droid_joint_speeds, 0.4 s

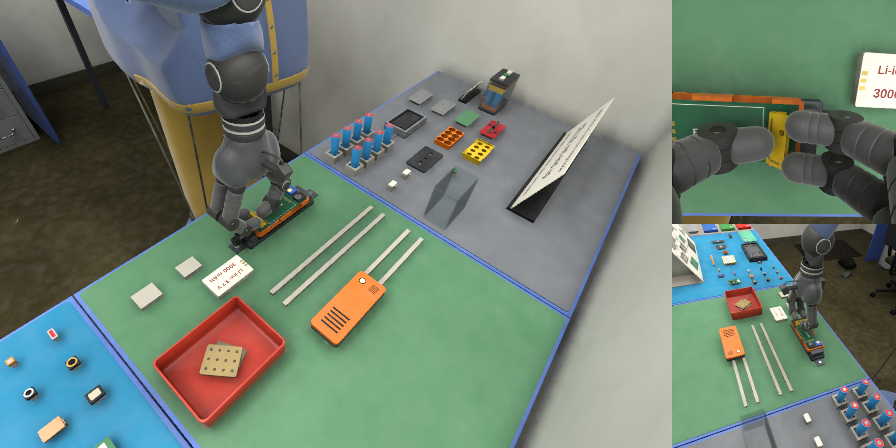R joints 123 42 -126 142 -67 3 -96, 509 -220 840, 5 -4 -100, 16 -99 5, 6, tips 0 -18 160, 15 10 158, -15 10 157. Torso joints 558. Camera 908 -417 1325, -47 47 -75, 64 76 8

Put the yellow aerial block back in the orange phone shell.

[0.00, -0.03, 0.02, 0.01, 0.00, 0.01, 0.04, 1.00, 0.000, 0.003, -0.001, 0.000, 0.000, 0.003, 0.000, 0.003, 0.003, 0.000]
